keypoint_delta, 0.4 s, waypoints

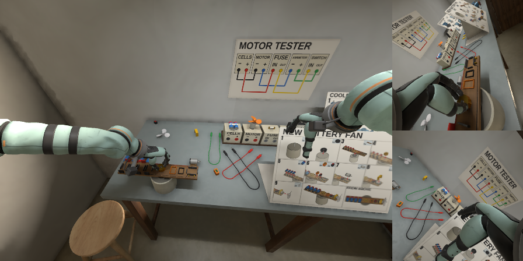R 286 282 294, 0 100 0, 7 0 100, 81, tips 13 -10 103, 18 89 104, 3 90 105. L -138 447 334, 1 100 1, -80 1 -60, 15, tips 12 -24 105, 17 -52 104, 3 -53 104. Base. Camera 1398, -1 63 77, 100 1 0

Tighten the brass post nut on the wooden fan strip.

R499500502502501501501500501t500500500i500500500m500500500 L499515501485500518510501478t502499500i501492503m500496503 B500500500
